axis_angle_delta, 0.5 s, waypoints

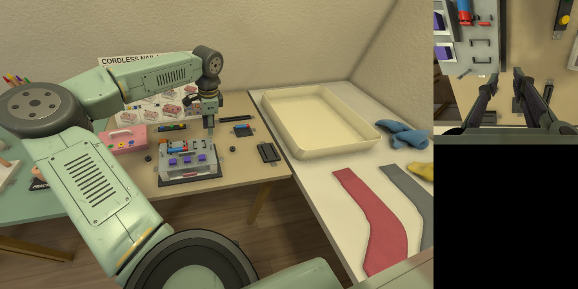R 691 -148 106, -1 1 -100, 99 -14 -1, 30. Base. Camera 230 -25 546, 63 -21 -75, -31 -95 0

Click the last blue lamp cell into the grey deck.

position: 5.6 -17.1 -4.7; rotation: -0.57 -0.82 0.06 0.5
base: 0.0 0.0 0.0
